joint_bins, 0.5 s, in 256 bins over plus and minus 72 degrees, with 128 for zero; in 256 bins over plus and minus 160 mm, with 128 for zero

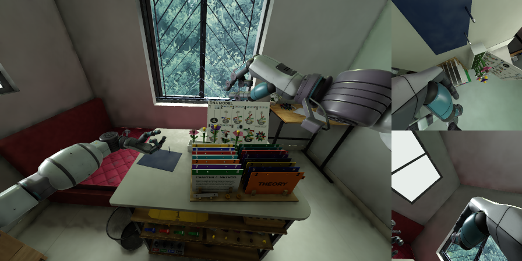R joints 112 73 -66 136 33 -23 56, 650 -113 464, 66 50 -55, 34 45 82, 0, tips 22 45 153, 24 72 155, 8 54 93. L joints 80 50 -53 79 -26 73 -79, 778 176 207, 5 -82 58, 21 57 79, 6, tips 21 -39 153, 23 -78 155, 9 -54 93. Torso joints 381. Base. Head 0 32. Camera 243 0 573, 85 0 -53, 0 -100 0

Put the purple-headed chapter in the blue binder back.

135 113 119 127 169 97 147 0 128 128 128 128 128 128 128 128 128 128 128 128 128 128 128 128 14 128 128 128 128 128 128 128 128 128 127 128 128 128 128 128
